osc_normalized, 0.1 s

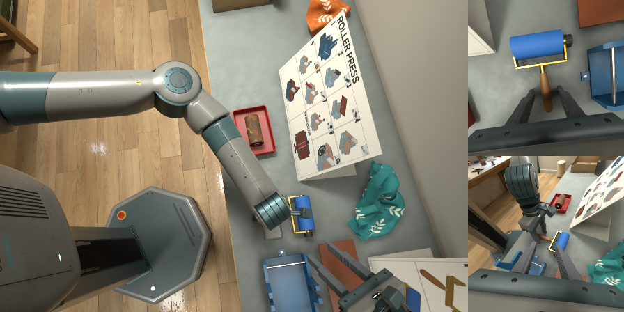R 589 -332 185, -13 70 -71, 98 -3 -21, 50. L 535 -194 16, 3 -4 -100, -38 -92 2, 60. Base. Camera 458 -199 890, 9 26 -96, 87 -49 -5

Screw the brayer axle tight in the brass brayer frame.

[0.000, 0.000, 0.000, 0.000, 0.000, 0.000, 0.22, 0.000, 0.001, 0.003, 0.000, 0.000, 0.000, -0.08, 0.000, 0.000, 0.000]
